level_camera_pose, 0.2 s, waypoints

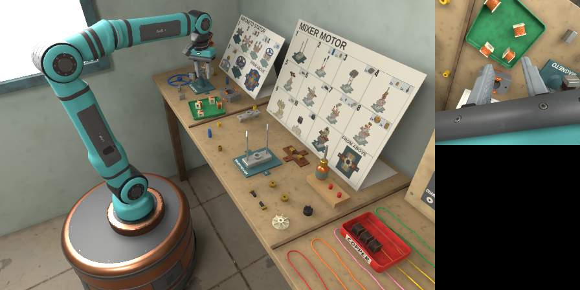R -102 633 1282, 0 100 -1, -90 1 44, 40. Camera 802, -4 63 78, 100 7 0
R474658570500600499410501544040

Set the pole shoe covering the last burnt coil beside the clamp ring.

R466660589500600500414500551040
